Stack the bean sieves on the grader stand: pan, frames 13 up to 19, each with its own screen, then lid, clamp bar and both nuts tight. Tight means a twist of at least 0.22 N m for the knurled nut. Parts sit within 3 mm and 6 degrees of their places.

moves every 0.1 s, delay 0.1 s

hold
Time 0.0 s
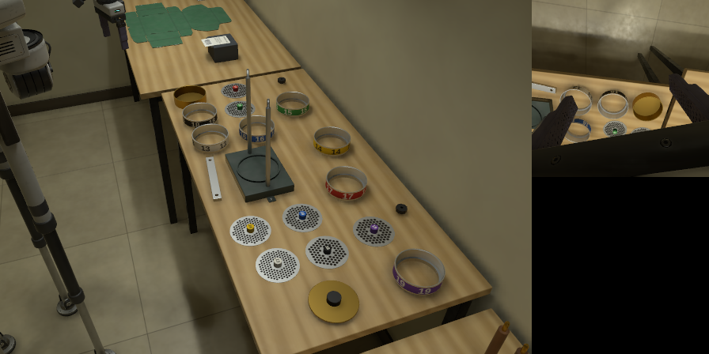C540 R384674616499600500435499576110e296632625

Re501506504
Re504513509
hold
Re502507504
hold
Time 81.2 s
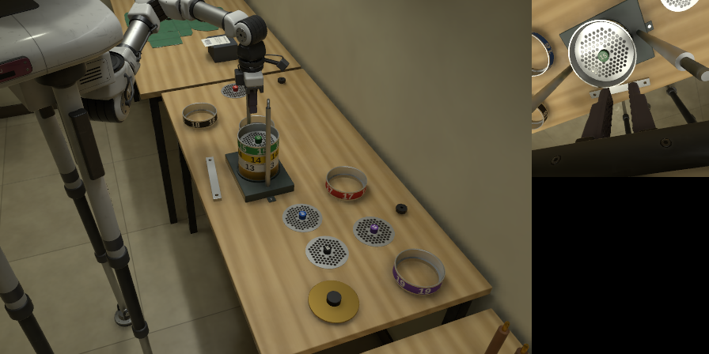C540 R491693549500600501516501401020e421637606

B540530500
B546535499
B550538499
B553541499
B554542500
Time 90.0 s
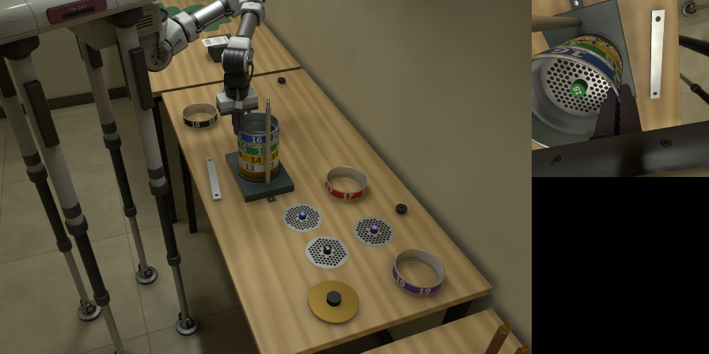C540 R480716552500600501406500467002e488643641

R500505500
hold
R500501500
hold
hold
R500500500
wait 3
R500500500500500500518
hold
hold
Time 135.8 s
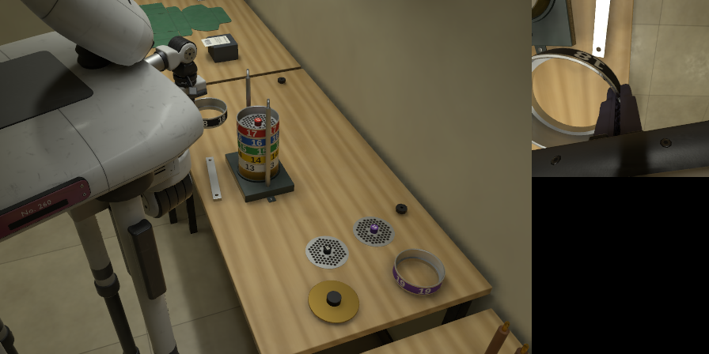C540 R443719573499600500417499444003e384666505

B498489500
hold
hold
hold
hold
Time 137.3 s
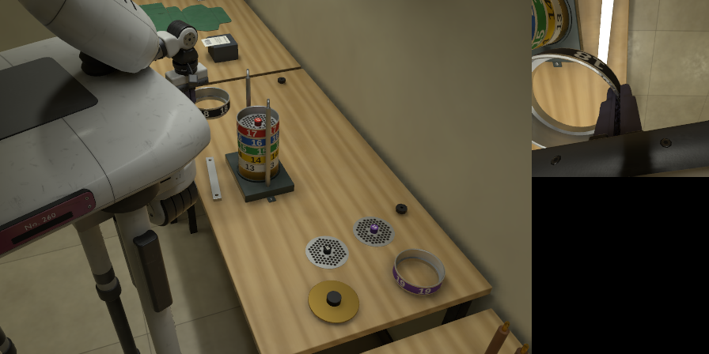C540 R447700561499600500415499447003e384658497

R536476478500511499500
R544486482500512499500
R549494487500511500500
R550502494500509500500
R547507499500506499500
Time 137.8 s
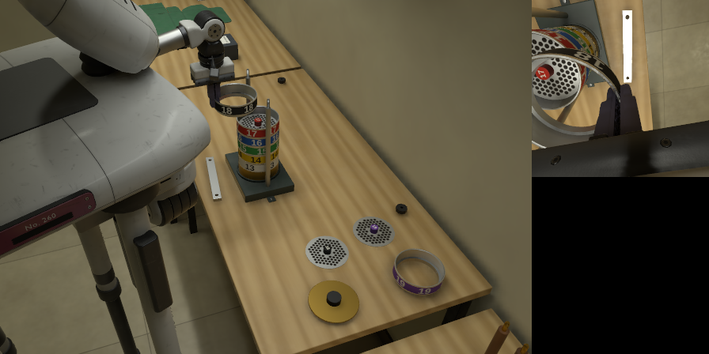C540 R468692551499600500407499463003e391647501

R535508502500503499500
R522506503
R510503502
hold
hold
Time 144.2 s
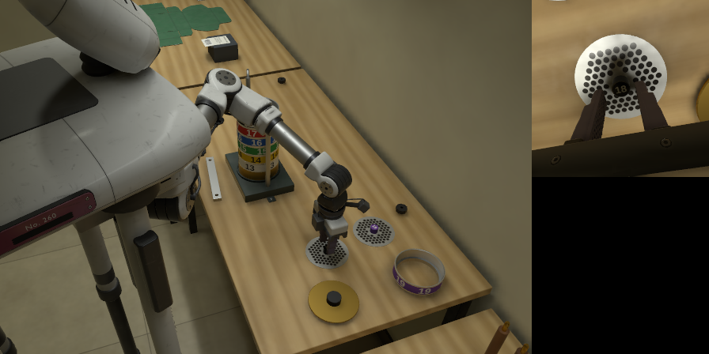C540 R541756475500600501533501405036e472662522

R500507500
hold
hold
R500500500500500500464
hold
hold
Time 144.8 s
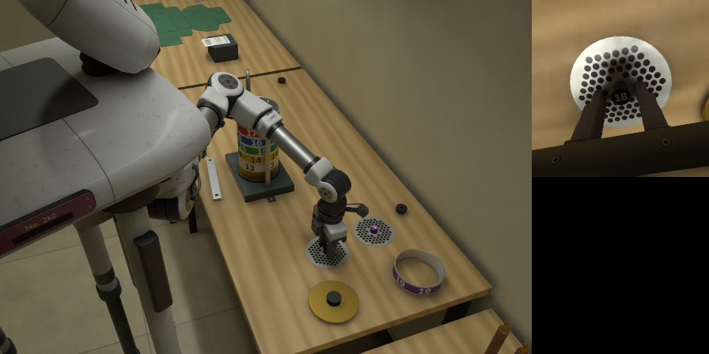C540 R541759475500600501532501405036e473664522

hold
hold
hold
R500498500
R500490500
R498479501
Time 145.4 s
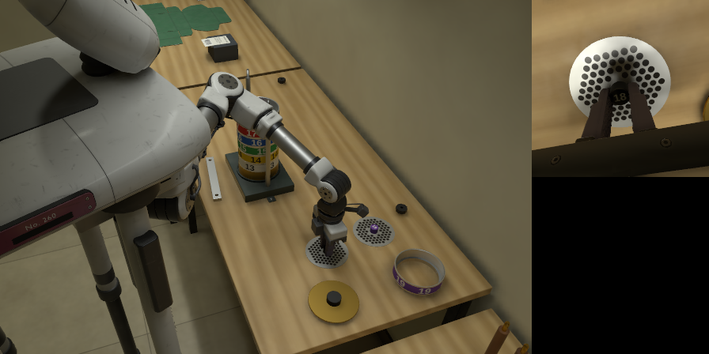C540 R541759475500600501532501405020e473664522

R493465504
R486455508
R478452514
R472454517
R467458520
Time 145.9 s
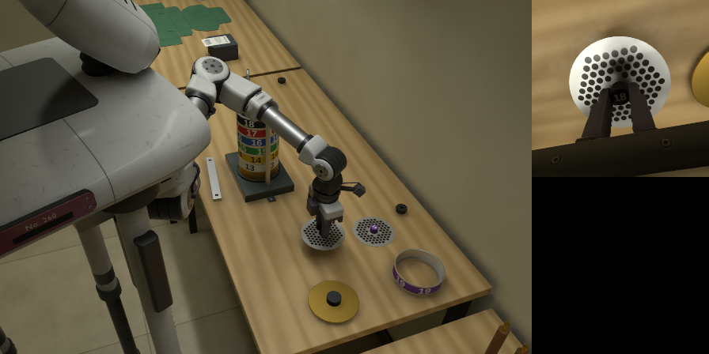C540 R536741478500600501533501405020e463652523

R465462522
R463465524
R462466524
R461467525e442499489
R461468526e443511489
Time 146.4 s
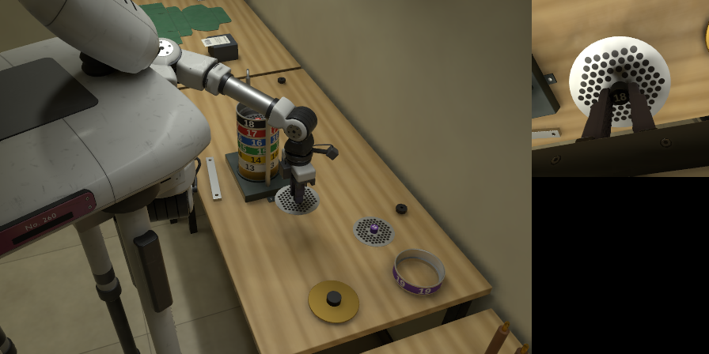C540 R518722490500600501533500406020e436640520

R461470528
R461471528
R461471528
R461471528
R462472531
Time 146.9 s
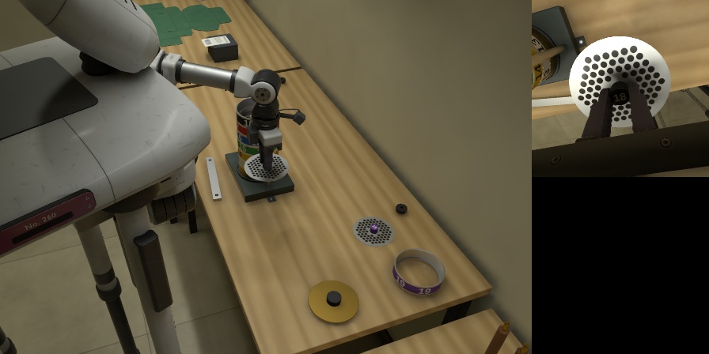C540 R498706504500600500533500406020e408641511

R464474533
R468477538
R475480544
R485485550
R494490554
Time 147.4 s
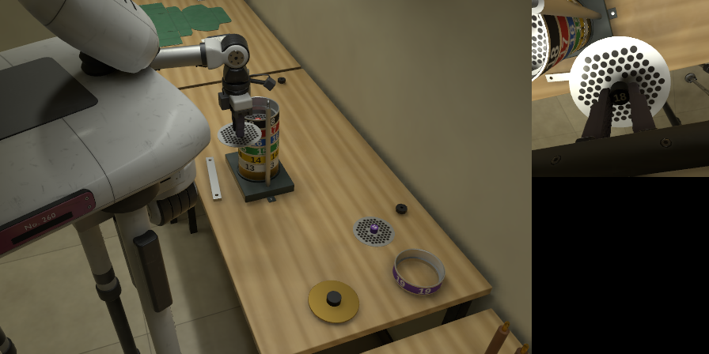C540 R482693523500600500533500406020e394641501

R506495554
R517498552
R528502545
R533504538
R529505526
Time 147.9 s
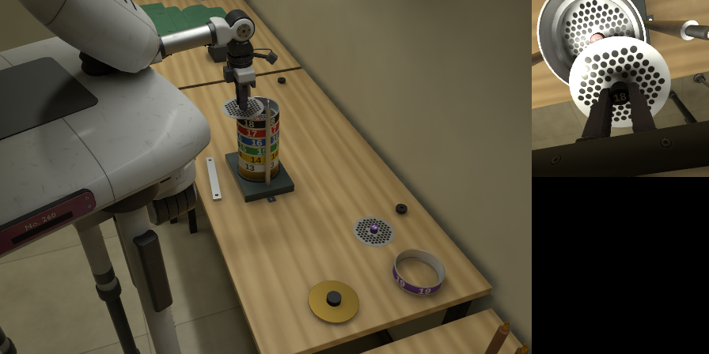C540 R486690549499600500533500406020e405642510

R520504515
R511502506
hold
hold
hold
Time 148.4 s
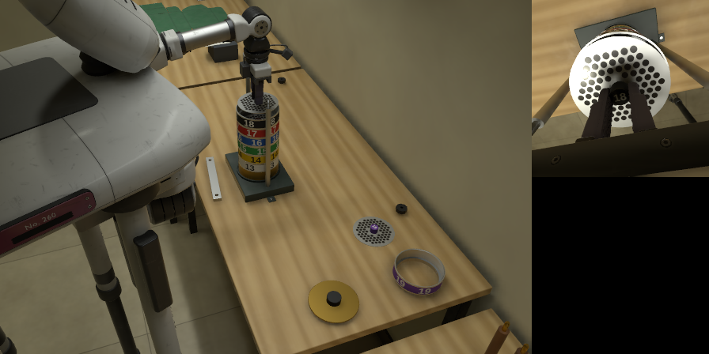C540 R495691557499600501533501406020e415643515

R500502500
R500505499
R500507499
R499506500
R499506500
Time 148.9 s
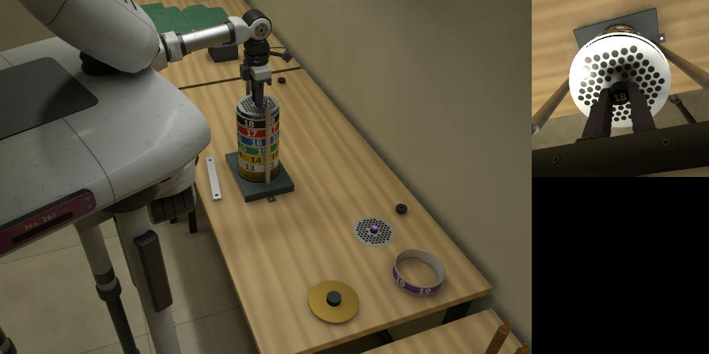C540 R495693556499600501533501406020e415643515

R500506500
R501507500
R501509500
R500511499
R500512499
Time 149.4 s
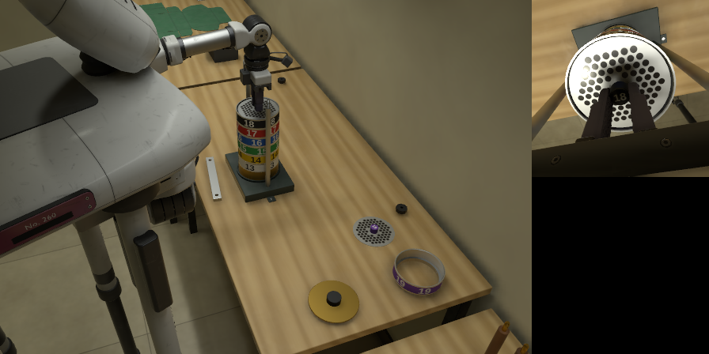C540 R495697556499600501533501406020e414645515

R500511500
R500510500
R500508500
R500506500
hold
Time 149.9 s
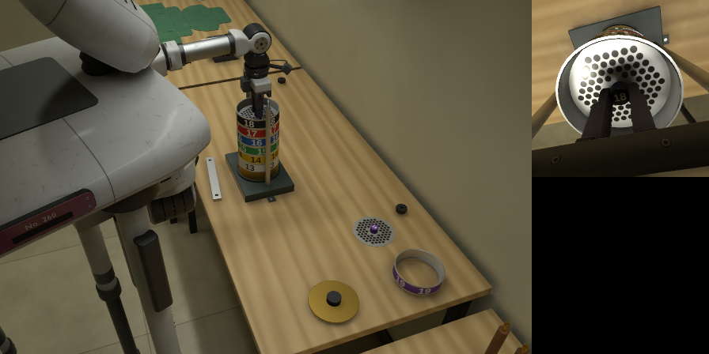C540 R495702556499600501533501406020e414648516

hold
R500501500500500500516
hold
hold
hold
R500498500
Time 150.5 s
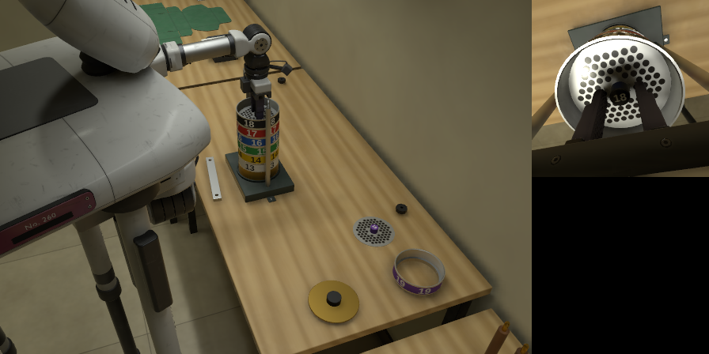C540 R495703556499600501533501406036e414648516

R500491500
R500483500
R501479500
R503480499
R513480493499501500500
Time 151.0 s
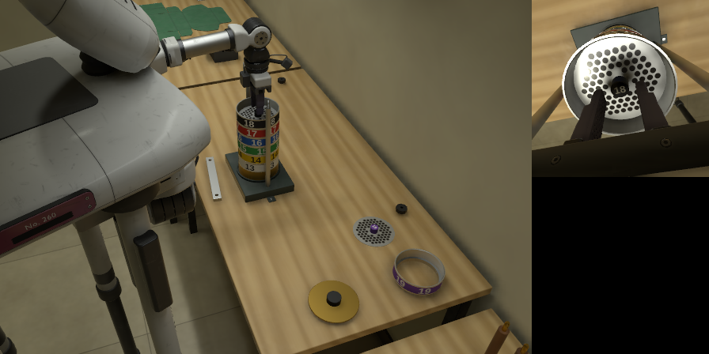C540 R495697556499600501533501406036e414645515

R524478487
R535478479500502500500
R541481474500504500484
R544489469500506500500
R543498465500508500500
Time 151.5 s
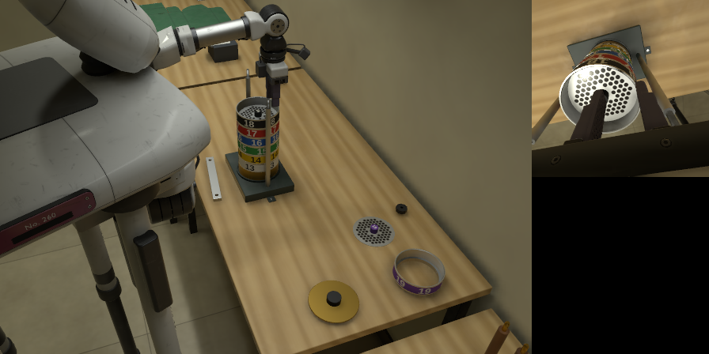C540 R508686548499600501530501405036e424639517

R540508463500510500500
R537516462500511500500
R533522461500512500500
R532525461500513499500
R530526461500514499500
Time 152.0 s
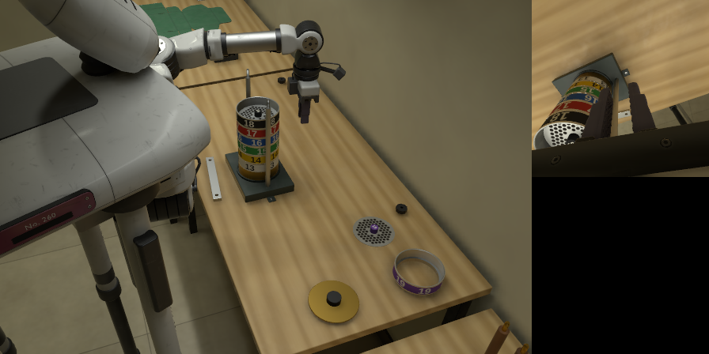C540 R528691529499600501513501401020e438639520

R530526460499515500500
R529526460500516500500
R529526459500516499500
R529526460500516499500
R529525460499516500500e537516501
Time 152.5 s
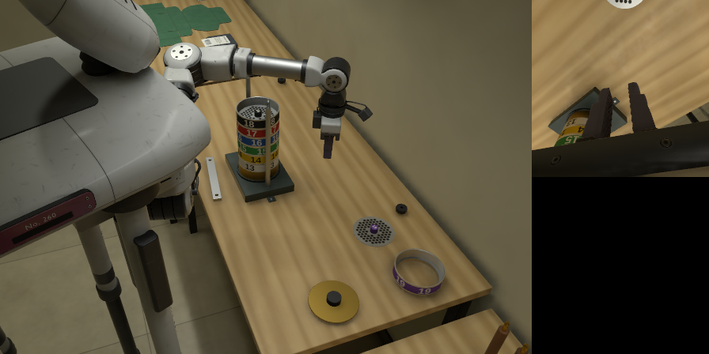C540 R542705508500600501485501401020e453645522

R529526460500516500500e539517499
R529526459500516500500
R529526459500516500500
R529525459500516500500
R529526459499516499500
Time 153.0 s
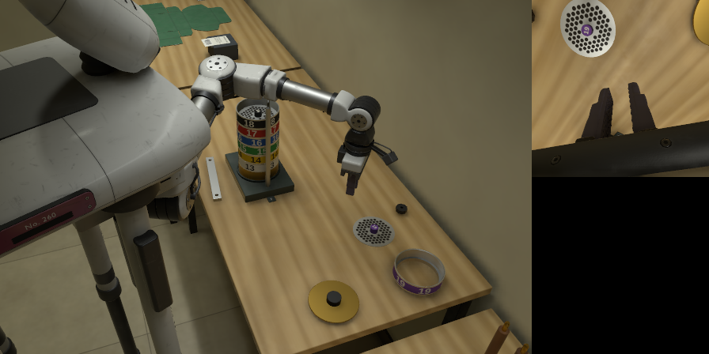C540 R557718487499600501458501409020e474653521

R529526460499516499500
R528526459500515500500
R529525459500515500500
R529525459500515499500
R528525460500515499500
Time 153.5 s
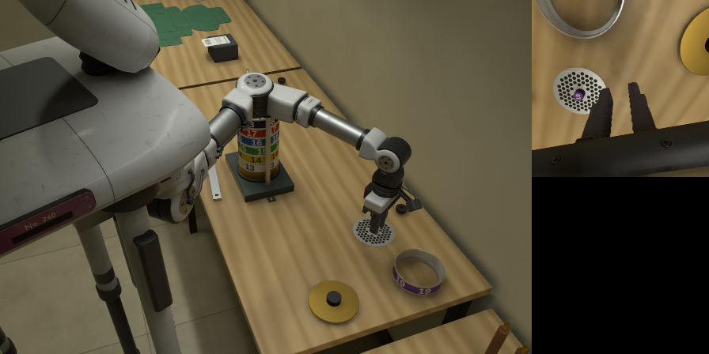C540 R571731465499600501434500425020e495660512

R527524461500514499500
R525522464500513500500
R519517473500509500500
R512511483500506499500
R506505492
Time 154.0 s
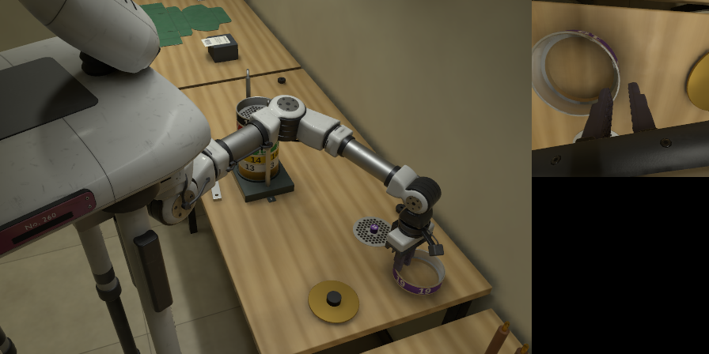C540 R584743446500600501418500442020e513668499

hold
hold
hold
R499507502
R499515503
R498521502
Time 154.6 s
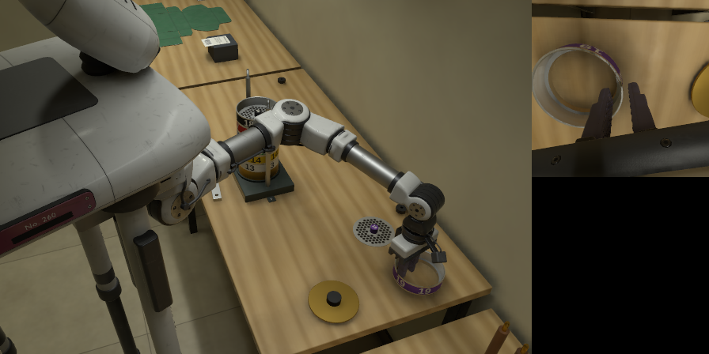C540 R586745444501600501417501444020e514669498

R499522501
R499519501
R500515501
R500510500
R500506499
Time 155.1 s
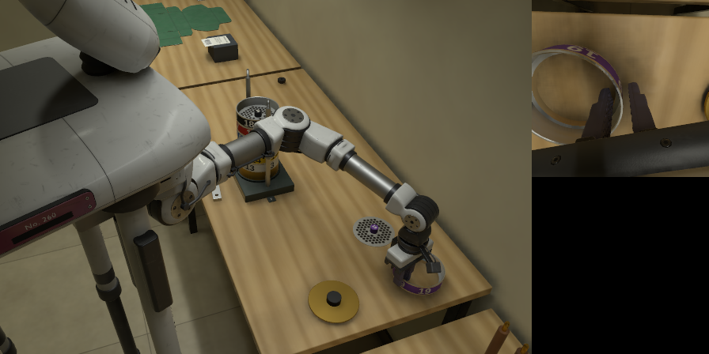C540 R585755445501600501417501444020e514674498

R500502500
R500501500
R500500500500500500480
R500500500
hold
hold
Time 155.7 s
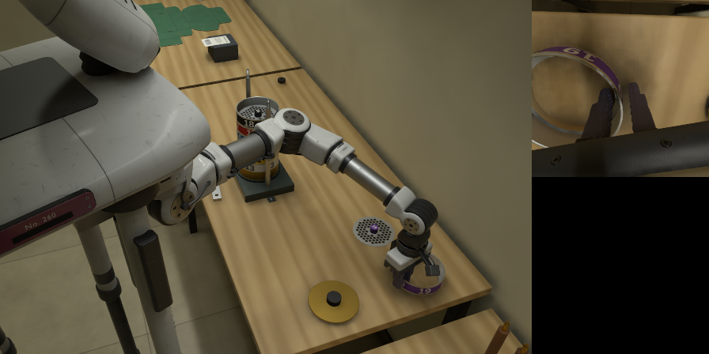C540 R585756445501600501417501444020e514675497

hold
hold
R500498500
R500490500
R499479502
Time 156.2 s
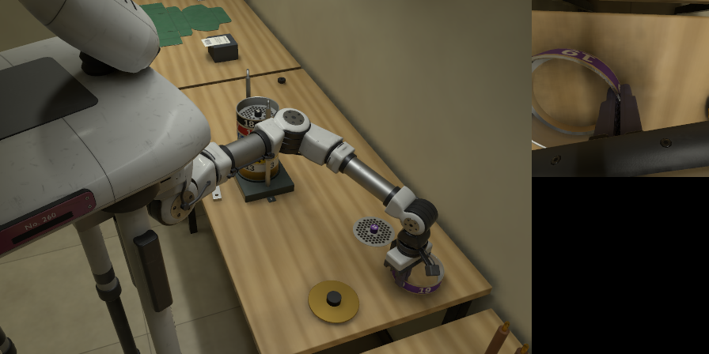C540 R585756445501600501417501444003e514675497

R495466507
R490457515
R484454524e477477520
R479458530e471480523
R476463535
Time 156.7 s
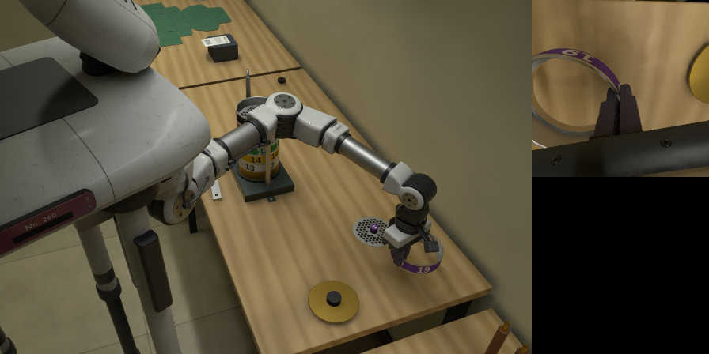C540 R581739451501600501417501444003e509665503

R474467538
R472471540
R472472540
R471474541
R471475542
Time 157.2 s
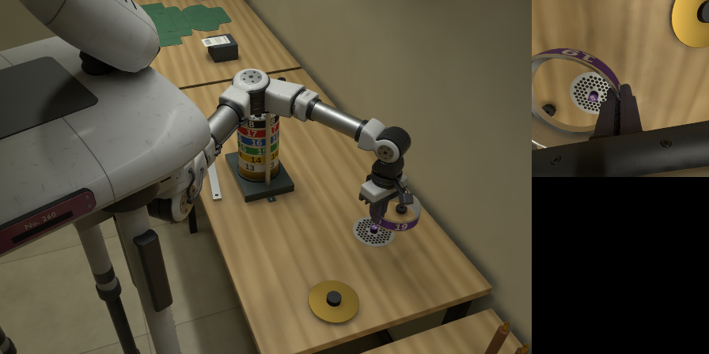C540 R568723470501600500417501444003e489656515

R470476542
R470476542
R470477542
R470478542
R469478542
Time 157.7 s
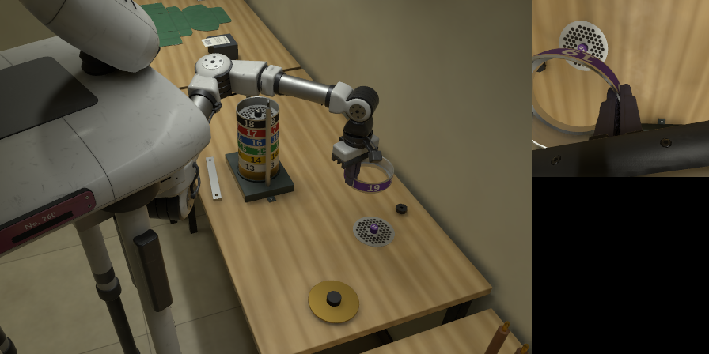C540 R553710492500600500417500444003e467650522

R469478543
R469478543
R469479543
R469480542
R469479542
